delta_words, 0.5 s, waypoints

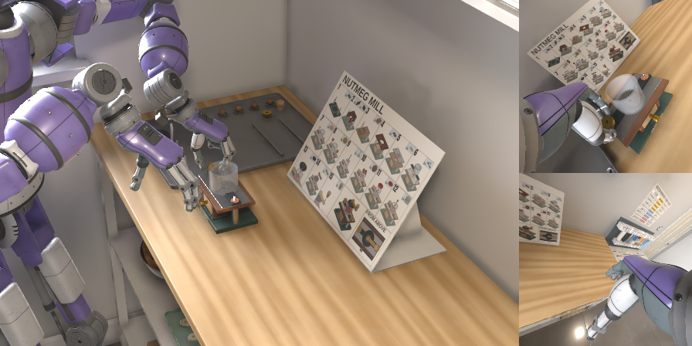R -170 805 1207, 0 100 0, 93 0 -36, 96, tips 15 -12 123, 21 106 124, 4 106 125, -13 107 122. L -115 1030 1658, 0 100 0, -100 0 2, 29, tips 17 -25 124, 24 -69 125, 5 -68 125, -10 -40 62. Base. Camera 1120, 0 54 84, 100 0 0

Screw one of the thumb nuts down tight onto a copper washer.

R tipaway 0 L near 1 ccw 14 open 2t499501500i500500500m500499500r500500504 B500500500
